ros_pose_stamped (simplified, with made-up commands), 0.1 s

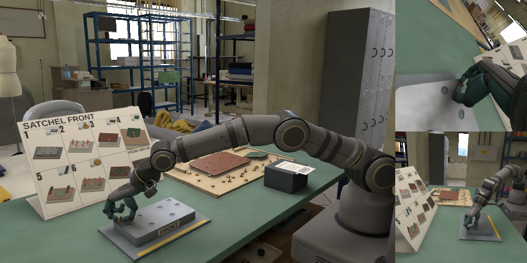R 493 504 32, 5 4 -100, 77 63 7, 4, tips 14 26 90, 15 50 91, 6 37 57. Base. Camera -163 855 450, 70 -68 -24, -70 -72 -1
pose: {position: {x: 0.4928, y: 0.5041, z: 0.0319}, orientation: {x: 0.428, y: 0.903, z: 0.031, w: 0.015}}
gripper: {position: 0.0043}
thumb: {thumb_x: 0.0145, thumb_y: 0.0265, thumb_z: 0.0901}
index: {index_x: 0.0151, index_y: 0.0503, index_z: 0.0914}
middle: {middle_x: 0.0056, middle_y: 0.0365, middle_z: 0.0571}
base: {forward: 0.0000, left: 0.0000, turn_left: 0.000}

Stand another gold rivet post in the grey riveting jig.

pose: {position: {x: 0.4927, y: 0.5039, z: 0.0340}, orientation: {x: 0.428, y: 0.903, z: 0.031, w: 0.015}}
gripper: {position: 0.0054}
thumb: {thumb_x: 0.0145, thumb_y: 0.0257, thumb_z: 0.0903}
index: {index_x: 0.0148, index_y: 0.0507, index_z: 0.0914}
middle: {middle_x: 0.0055, middle_y: 0.0366, middle_z: 0.0570}
base: {forward: 0.0001, left: -0.0001, turn_left: 0.000}
